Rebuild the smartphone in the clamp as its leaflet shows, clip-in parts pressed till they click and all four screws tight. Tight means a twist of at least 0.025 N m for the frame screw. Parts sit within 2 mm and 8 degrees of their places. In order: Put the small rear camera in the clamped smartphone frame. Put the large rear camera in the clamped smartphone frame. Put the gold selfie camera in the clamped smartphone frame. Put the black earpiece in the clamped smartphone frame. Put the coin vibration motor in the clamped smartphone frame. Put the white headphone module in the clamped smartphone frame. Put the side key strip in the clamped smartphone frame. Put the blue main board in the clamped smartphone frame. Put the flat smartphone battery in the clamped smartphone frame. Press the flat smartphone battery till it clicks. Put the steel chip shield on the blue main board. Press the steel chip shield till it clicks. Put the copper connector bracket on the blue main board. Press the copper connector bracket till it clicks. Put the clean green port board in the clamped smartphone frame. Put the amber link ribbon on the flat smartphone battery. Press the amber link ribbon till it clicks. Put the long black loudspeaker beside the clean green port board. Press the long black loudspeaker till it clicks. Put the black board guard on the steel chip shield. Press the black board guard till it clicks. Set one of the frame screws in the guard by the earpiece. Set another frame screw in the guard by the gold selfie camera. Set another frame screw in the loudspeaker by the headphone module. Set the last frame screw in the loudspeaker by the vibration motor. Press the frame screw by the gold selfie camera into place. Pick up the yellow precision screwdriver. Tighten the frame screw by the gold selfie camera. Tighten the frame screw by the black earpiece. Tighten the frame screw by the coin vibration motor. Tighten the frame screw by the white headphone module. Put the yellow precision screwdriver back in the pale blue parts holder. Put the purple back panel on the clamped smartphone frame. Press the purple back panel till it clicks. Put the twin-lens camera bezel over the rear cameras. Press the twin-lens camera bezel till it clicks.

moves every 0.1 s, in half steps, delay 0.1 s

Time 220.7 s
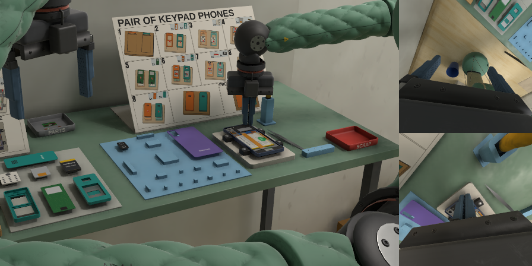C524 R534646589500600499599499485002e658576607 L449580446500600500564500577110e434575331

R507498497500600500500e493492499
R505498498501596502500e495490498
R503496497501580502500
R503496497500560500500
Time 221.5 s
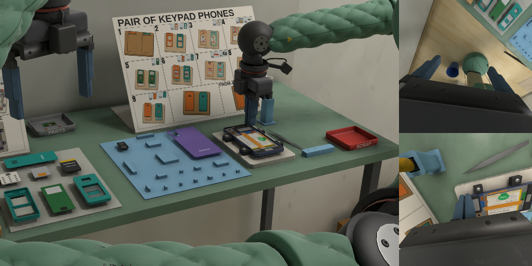C524 R535646588499600499545500411002e660575606 L449580446500600500564500577110e434575331

hold
hold
hold
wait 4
R502498499500500500524
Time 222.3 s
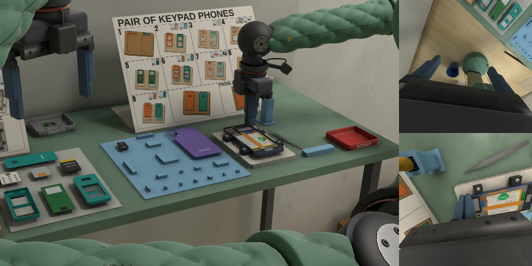C524 R535646588499600500545500411002e660575606 L449580446500600500564500577110e434575331

hold
hold
hold
R502496499
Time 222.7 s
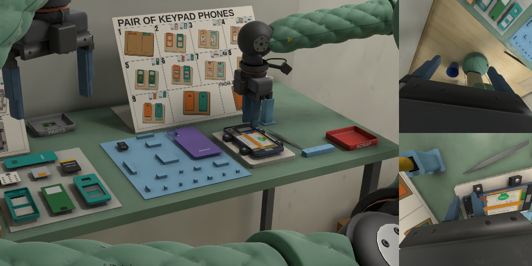C524 R535646588500600499545500411026e660575606 L449580446500600500564500577110e434575331

R502490499
R502486499
R501488497
hold
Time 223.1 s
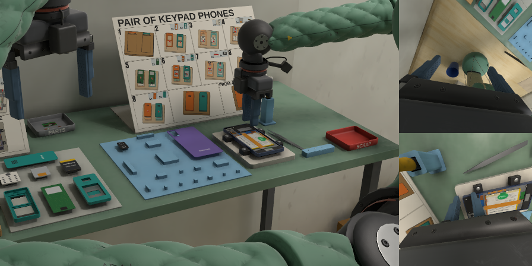C524 R535645588499600499545500411026e660575606 L449580446500600500564500577110e434575331

hold
R502498499
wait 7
R505488498
R512480492500500500474e497490497
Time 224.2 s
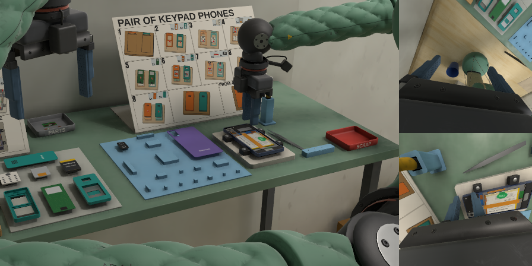C524 R535644588500600499545500411026e660575606 L448580446500600500564500577110e434575331

R532476479
R552476466
R569484454
R583492445e560522486
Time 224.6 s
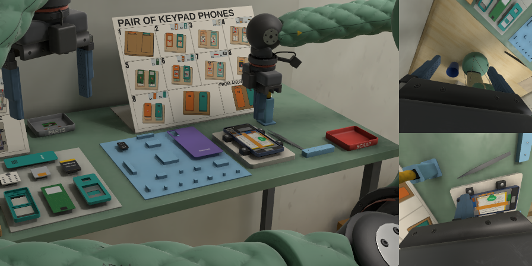C524 R543640582499600500545500411000e670576604 L449580446500600500564500577110e434575331

R588498443e567524483
R588498443
R585504444
R581510446
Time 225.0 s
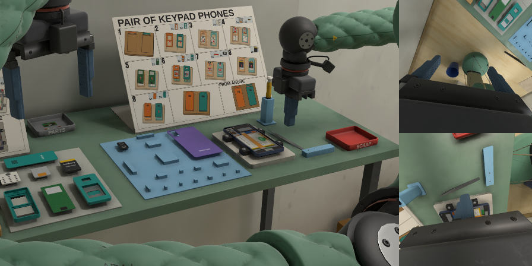C524 R564640569499600500545500411000e687585600 L449580446500600500564500577110e434575331

R563520459
R539526474499500498512
R519528485
R506522495
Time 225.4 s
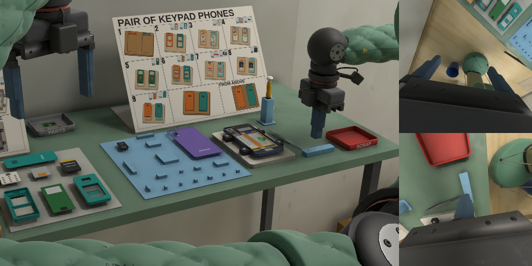C524 R573645563499600500545500411011e695592597 L449580446500600500564500577110e434575331

R501514497
R501506497
R502502499
hold
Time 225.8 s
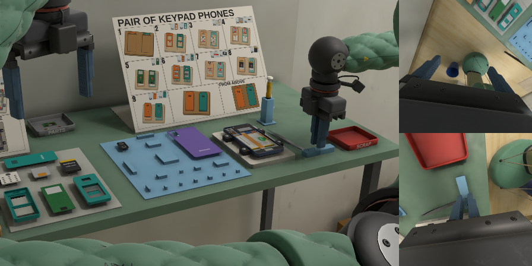C524 R574648562500600500545500411012e695593597 L449580446500600500564500577110e434575331

hold
hold
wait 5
R501502497
R501504497
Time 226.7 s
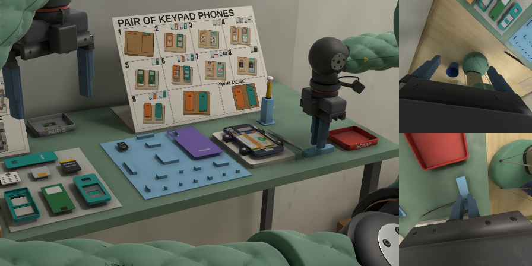C524 R574649562500600500545500411012e695593597 L449580446500600500564500577110e434575331

R502504499
R502502499e496488502
Re495492502
R501498497
